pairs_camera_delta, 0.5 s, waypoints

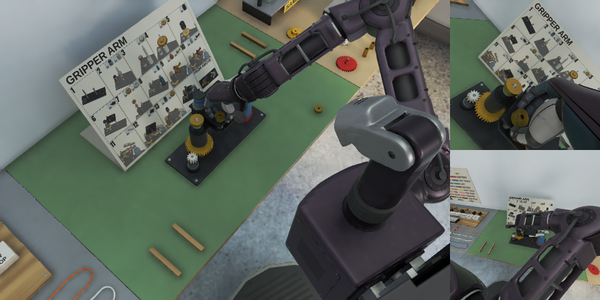R -12 -84 1048, 1 53 85, -85 -44 28, 26, tips 12 20 104, 20 59 105, 5 59 105, -8 34 51, -18 33 46. Base. Camera 1022, 0 -53 -85

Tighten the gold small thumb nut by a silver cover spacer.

position x=-1 y=+0 z=-1 rotation rx=+0.0 ry=-20.5 rz=-32.2 grip=+1 thumb thumb_x=+0 thumb_y=+0 thumb_z=+0 index index_x=+0 index_y=+0 index_z=+0 middle middle_x=+1 middle_y=+0 middle_z=+0 ring ring_x=+0 ring_y=+0 ring_z=+3 little little_x=+0 little_y=+0 little_z=+3 | base forward=+0 left=+0 turn_left=+0.0
